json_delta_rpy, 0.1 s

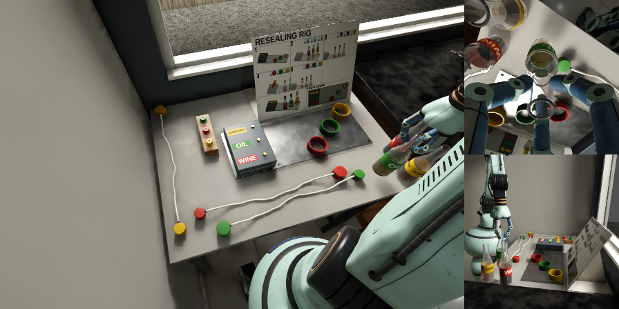R 219 -386 199, 0 -1 -100, 0 100 -1, 21, tips 0 -19 146, 16 9 146, -15 9 146. Base. Head -17 59. Camera 34 191 698, 49 -15 -86, -29 -96 0

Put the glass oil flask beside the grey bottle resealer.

{"arm": {"position": {"x": 14.7, "y": 4.2, "z": 2.6}, "grip": 0.04}}
